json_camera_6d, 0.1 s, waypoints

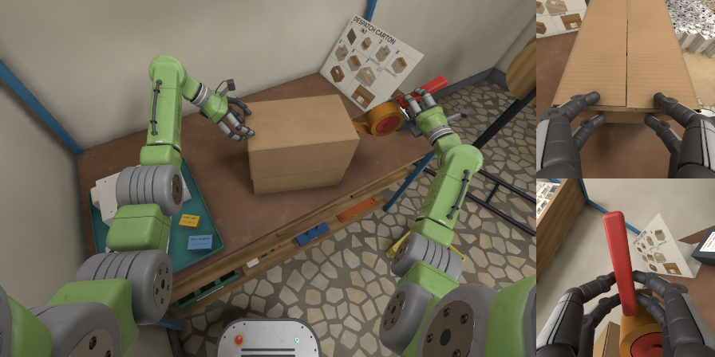R 449 -249 769, -14 -82 56, 51 43 75, 15, tips 17 -16 147, 18 16 146, -18 20 147, -18 -11 145. L -71 -167 768, 67 34 66, 14 82 -56, 74, tips 19 46 146, 18 -44 146, -18 -37 147, -18 36 146. Base. Head 0 55. Camera 784, 0 -57 -82
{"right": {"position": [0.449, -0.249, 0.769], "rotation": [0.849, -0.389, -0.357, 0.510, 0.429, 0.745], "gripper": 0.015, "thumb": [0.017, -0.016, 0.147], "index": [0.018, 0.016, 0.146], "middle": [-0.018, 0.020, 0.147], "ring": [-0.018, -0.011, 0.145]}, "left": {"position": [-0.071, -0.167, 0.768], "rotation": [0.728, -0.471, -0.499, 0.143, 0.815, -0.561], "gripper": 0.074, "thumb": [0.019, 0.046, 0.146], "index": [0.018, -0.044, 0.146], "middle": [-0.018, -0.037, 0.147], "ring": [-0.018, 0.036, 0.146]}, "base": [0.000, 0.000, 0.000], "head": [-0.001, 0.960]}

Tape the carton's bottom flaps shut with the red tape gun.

{"right": {"position": [0.444, -0.253, 0.763], "rotation": [0.851, -0.392, -0.350, 0.506, 0.429, 0.748], "gripper": 0.001, "thumb": [0.018, 0.008, 0.136], "index": [0.019, -0.016, 0.129], "middle": [-0.018, -0.017, 0.127], "ring": [-0.017, 0.015, 0.130]}, "left": {"position": [-0.070, -0.161, 0.774], "rotation": [0.734, -0.472, -0.489, 0.144, 0.811, -0.567], "gripper": 0.071, "thumb": [0.018, 0.045, 0.147], "index": [0.018, -0.043, 0.147], "middle": [-0.018, -0.043, 0.147], "ring": [-0.018, 0.043, 0.147]}, "base": [0.000, 0.000, 0.000], "head": [0.000, 0.960]}
